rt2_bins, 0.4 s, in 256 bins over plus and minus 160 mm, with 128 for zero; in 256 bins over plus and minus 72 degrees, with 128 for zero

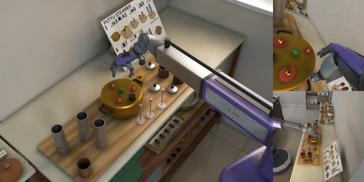R 820 222 135, 4 2 -100, 54 84 4, 65, tips 15 8 122, 23 87 123, 6 87 123, -8 31 78, -18 32 70. Base. Camera -201 689 1148, 62 -33 -71, -48 -88 -1

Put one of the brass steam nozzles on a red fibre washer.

0 142 69 103 127 131 119 99 128 127 129 128 127 128 128 127 128 128 128 128 128 128 128 128 128 128
